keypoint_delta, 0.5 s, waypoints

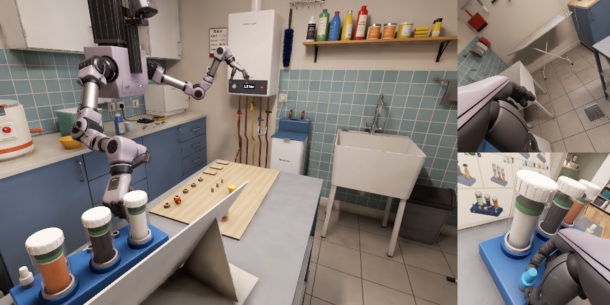R -288 430 610, 26 97 2, -10 5 -99, 8, tips 10 30 123, 22 62 125, 5 45 62, -12 43 56, -28 40 51. L 68 73 1651, 0 100 0, -97 0 25, 96, tips 15 12 123, 26 -105 124, 5 -106 125, -16 -106 122, -40 -102 103. Base. Camera 496, 0 33 94, 100 -1 0

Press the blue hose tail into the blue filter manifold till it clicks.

R500498500501500506499501494t501495500i500504500m500500502r500500502l500500501 L500500500t500500500 B500500500
